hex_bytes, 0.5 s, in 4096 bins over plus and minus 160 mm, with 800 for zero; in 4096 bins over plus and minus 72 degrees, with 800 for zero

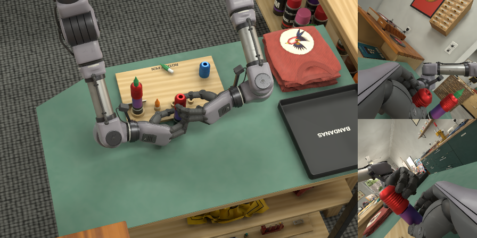R 35 1462 978, 61 23 76, 78 -1 -62, 23, tips 15 28 124, 22 66 125, 5 65 125, -12 43 55, -28 40 51. L 47 1398 979, -91 24 34, 35 1 94, 27, tips 14 -26 124, 22 -68 125, 5 -68 125, -11 -40 60, -27 -38 55. Base. Camera 2321, 2 83 55, 100 -3 0

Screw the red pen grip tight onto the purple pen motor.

800800800800800800EBC8008008008008008008008008008008008008008008008048147F79657FD79FA687FD86F8108027A980D8007AC80C800800800800800800800800800
